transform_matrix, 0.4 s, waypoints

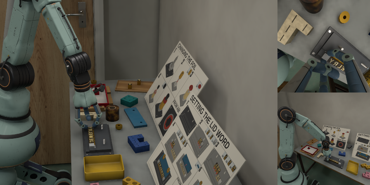R 249 -233 40, 13 -1 -99, 11 -99 2, 27, tips 0 28 103, 18 9 147, -15 8 147. Base. Camera 182 -1805 901, 15 89 -42, 99 -16 1
matrix: 0.986 0.106 0.127 0.249 0.107 -0.994 -0.005 -0.233 0.126 0.019 -0.992 0.040; gripper: 0.027; thumb: 0.000 0.028 0.103; index: 0.018 0.009 0.147; middle: -0.015 0.008 0.147
base: 0.000 0.000 0.000

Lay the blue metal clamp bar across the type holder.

matrix: 0.987 0.106 0.124 0.258 0.106 -0.994 0.004 -0.229 0.124 0.009 -0.992 0.078; gripper: 0.068; thumb: 0.000 -0.041 0.144; index: 0.037 0.021 0.144; middle: -0.037 0.021 0.143
